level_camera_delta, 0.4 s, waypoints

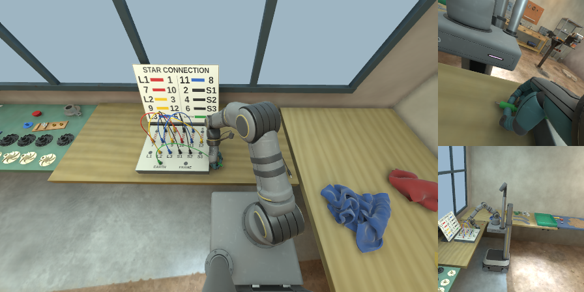R 3 656 306, 33 93 -16, -43 0 -90, 3, tips 14 25 90, 16 45 92, 5 37 59. Base. Head 0 57. Camera 663, 0 84 54, 100 0 0

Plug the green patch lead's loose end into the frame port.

R500486500500500500497t501512495i502489493m500500497 B500500500 E499500
